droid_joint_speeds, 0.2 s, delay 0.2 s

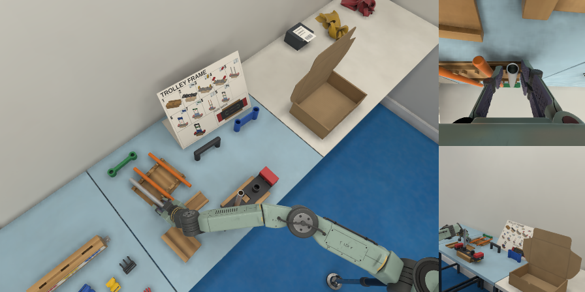R joints -12 94 -113 43 -110 49 -118, 985 396 32, 70 11 -71, -16 99 0, 35. Torso joints 602. Base. Camera 632 444 1142, 32 -33 -89, -68 -74 3

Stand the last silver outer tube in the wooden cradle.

[-0.01, 0.00, 0.01, -0.02, 0.01, 0.01, -0.01, 0.93, 0.000, 0.000, 0.000, 0.00]
